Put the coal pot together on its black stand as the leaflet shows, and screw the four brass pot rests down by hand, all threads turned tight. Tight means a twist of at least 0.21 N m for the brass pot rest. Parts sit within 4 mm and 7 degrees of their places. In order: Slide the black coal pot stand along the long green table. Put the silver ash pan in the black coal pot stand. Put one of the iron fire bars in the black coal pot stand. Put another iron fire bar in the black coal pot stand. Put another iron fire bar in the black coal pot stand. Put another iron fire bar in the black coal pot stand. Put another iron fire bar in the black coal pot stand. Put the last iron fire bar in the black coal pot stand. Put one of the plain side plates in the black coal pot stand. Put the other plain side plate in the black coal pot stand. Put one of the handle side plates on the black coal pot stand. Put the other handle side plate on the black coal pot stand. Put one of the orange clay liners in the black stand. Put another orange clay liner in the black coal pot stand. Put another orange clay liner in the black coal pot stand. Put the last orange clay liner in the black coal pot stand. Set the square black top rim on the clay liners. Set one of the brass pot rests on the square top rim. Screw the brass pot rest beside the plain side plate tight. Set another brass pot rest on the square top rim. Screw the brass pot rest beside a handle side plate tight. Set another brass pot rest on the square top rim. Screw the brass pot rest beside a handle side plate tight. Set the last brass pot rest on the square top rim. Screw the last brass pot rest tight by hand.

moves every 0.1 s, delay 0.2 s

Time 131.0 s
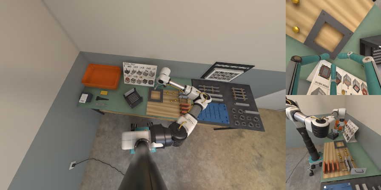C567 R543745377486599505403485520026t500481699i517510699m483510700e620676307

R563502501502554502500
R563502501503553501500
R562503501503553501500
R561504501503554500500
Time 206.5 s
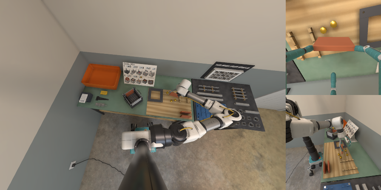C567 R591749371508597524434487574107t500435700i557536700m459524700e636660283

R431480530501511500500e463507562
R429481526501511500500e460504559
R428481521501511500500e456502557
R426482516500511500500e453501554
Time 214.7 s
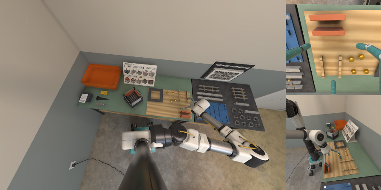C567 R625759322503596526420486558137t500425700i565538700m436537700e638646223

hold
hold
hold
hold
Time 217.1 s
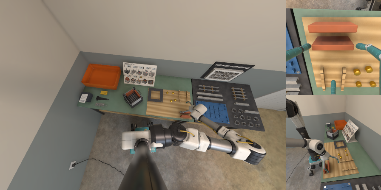C567 R626773320503597526420487558131t500428700i563536700m439535700e640648229

Rt500497500i501500500m504498500
Rt500501500i499498500
Rt500506500i493495500m505497500
Rt500512500i486492500m511494500
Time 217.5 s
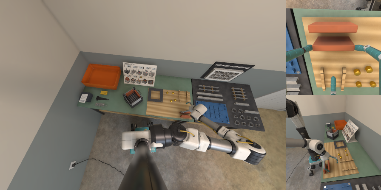C567 R626773320502597526420486558120t500431700i559535700m447531700e640648229

Rt500514501i484490501m513492500
Ri486487501
Rt500515500i485483500m507496499
Ri486482500
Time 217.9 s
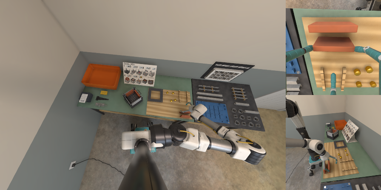C567 R626773320503597526420487558105t500435700i555537700m460523700e640648229

hold
Rt500513500i488482500m500500501
Rt500512500i490484500m497502501
Rt500510500i492485500m496503500
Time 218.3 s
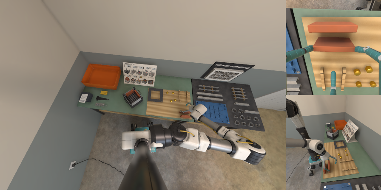C567 R626773320503597526420487558102t500435699i555537700m464521699e640648229

Rt500509500i492486500m496503500
R499498499t500511500i490485500m498501500
Rt500514500i486483500m503498500
Ri485483500m505497499
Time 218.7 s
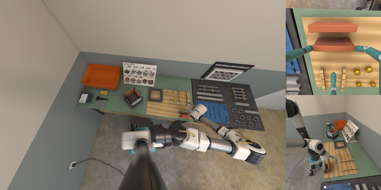C567 R626773320502597526420486558107t500435699i557536699m459524700e640648229

hold
Ri486483500m500499500
Rt500511500i489485500m496502500
Rt500509501i491487501m494503501
R499495499t500507501i493489501m493504501e499503497
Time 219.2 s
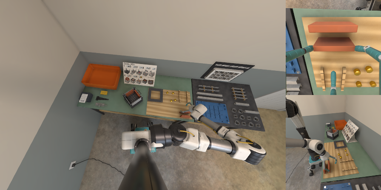C567 R626773320502596526420486558104t500436699i557536699m463521699e640648229

R499488499t500510500i490486500m499501500
R497478501500499500500t500514500i484483500m506497499
R494467503500498500500i482483500m507496499
R486458511499495499500i483484500
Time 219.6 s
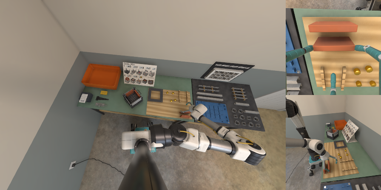C567 R626772320502596526420486558108t500435699i558535699m458524699e639648226

R474454522499491499500
R462456532499487500500t500513500i486484500m499500500e505502517
R453461539499484500500t500512500i488485500m497502500e507508531
R448466541500482500500t500510500i489486500m496503500e507512539
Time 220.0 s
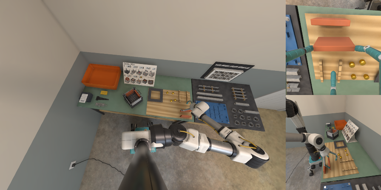C567 R621759324501597526416487553103t500436699i557536699m464521699e639646227

R445470541500481500500t500509500i490487500m496503501e506514546
R443473540500480500500t500511500i488486500m499500500
R441476539499479500500t500514500i485483500m503498500
R439478537499478500500m505497500
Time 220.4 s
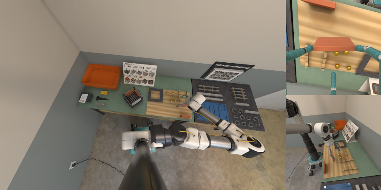C567 R605748338496597526407487535107t500435699i557536699m459524699e642650241

R438480535500477500500
R437481533500477500500t500512500i486484500m500500501
R436482531500477501500t500510500i489486500m496503500
R434483528500476500500t500508500i492488500m493504500
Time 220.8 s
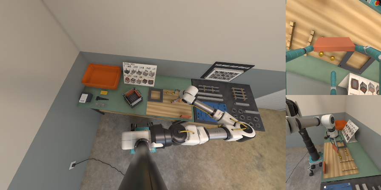C567 R585742350490597523401487511103t500436699i557536699m464521699e642654261

R434484526500476500500t500506501i493490501m493504500
R432485524500475500500t500509501i490488500m498501500e480504561
R432486521500475500500t500513500i483484500m506496499e477501559
R431487519500474500500t500514500m508495499e473498559
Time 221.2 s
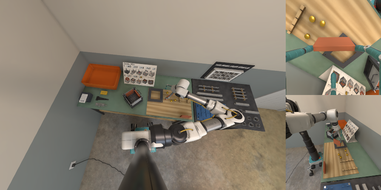C567 R564737359484597519402487484110t500435699i558535699m456525700e637657282

R431488516500474500500
R430489513500474500500i485483500m501499500
R430489510500474500500t500511500i488485500m497502500
R429490507500473500500t500509501i491488501m494504501
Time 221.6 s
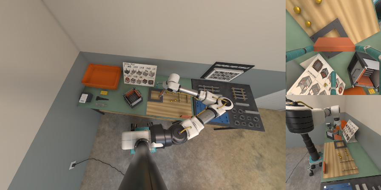C567 R542734365479597514411487457103t500436699i557536699m464521699e627657302

R429491504500473500500t500507501i493489501m493504501
R429493501500473500500t500509500i490487500m497502500e454499546
R428494497501473500500t500513500i484484500m505497500e452497543
R428495493501473500500t500514500i482483500m507496500
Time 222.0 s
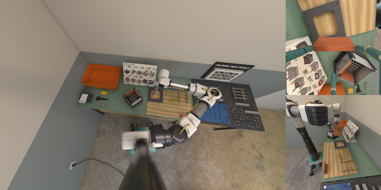C567 R519731368476597507428487432109t500435700i558536699m457525700e613657319

R429496490501473500500i484484500
R430497487500473500500i484483500
R430499483500473500500t500512500i486484500m499501500
R431501479500473500500t500510500i489486500m496502500e443502527
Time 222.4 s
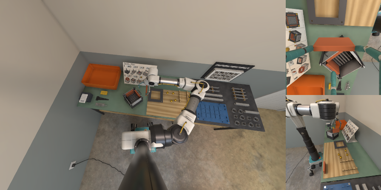C567 R496730366475597500452487413103t500436699i557536699m464521700e596657332

R432503475500474500500t500509500i491488500m494503500e441501524
R434505471501474500500t500508500m495503500
R436508468501475500500t500512500i486485500m501499499
R440512466501476500500t500514500i483483500m505497499
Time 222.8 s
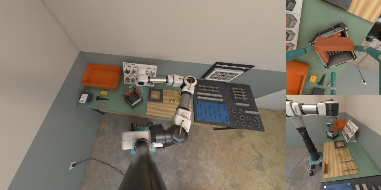C567 R474731359477597492480487403107t500435699i558536699m459524700e576657341

R447517466500479500500i484483500
R459520470500484500500i485483500
R473519479500489500500t500512501i487485501m499501501
R486515487t500509501i490487501m496503501
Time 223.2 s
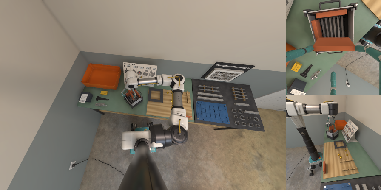C567 R456736348480597486506487401104t500436699i557536699m463521699e560661344

Rt500508501i492488501m494504501
R498503497t500510500i489487500m498501500
Rt500514500i483483500m504497499
Ri482483500m506496499
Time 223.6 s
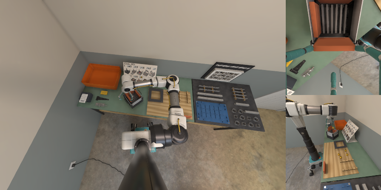C567 R452741344481597485513487402108t500435700i558535699m458525700e556664344

Ri484483500
R499498499t500514500
Rt500513500i486484500m499501500
R499501499t500510500i488486500m496502500
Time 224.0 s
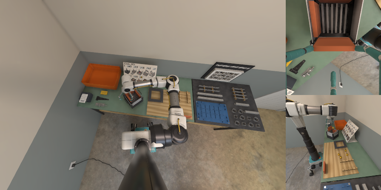C567 R452741344481597485513487402103t500436699i557536699m464521699e556664344

R498506498500500500500t500509500i490487500m495503500
R498515498499500501500e500507499
R498523497498500502500t500513500i486484500m502499500
R498528497498500502500t500514500i483483500m505497500
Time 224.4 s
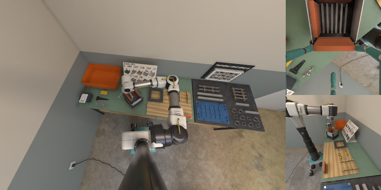C567 R451743344480597484513487402107t500435699i558536699m459524699e556665344

R498530498498500503500i484483500
R498528498i485483500m502499500
R498525498t500511500i488485500m497502500
R498521498501500499500t500508501i490488501m494503501
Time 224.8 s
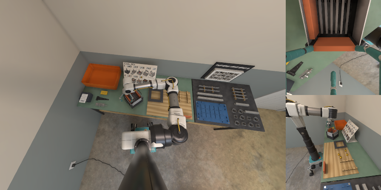C567 R451753343477596482514485402103t500436699i557536699m464521699e557671343

R498515498502500498500t500507501i492490501m493504501
R498510498503500497500t500509500i490488500m497502500
R498506497503500497500t500514500i484484500m505497500
R498505498502500497500i482483500m507496499
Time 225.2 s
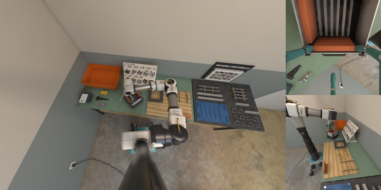C567 R450759343479596483513486402109t500436699i558536699m457525700e555674343

Ri483483500
Rt500511500i486484500m501500500
Rt500508501i490486501m495503501
Rt500505501i492487501m493504501
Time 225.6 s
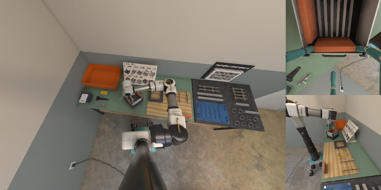C567 R450760343481597485513488402103t500438699i557538699m463521699e554674343

Rt500504500i493489500m492504500
Rt500503500i495492500m496502500
Rt500501500i498498500m502499500
Rt500500501i500500501m504498500
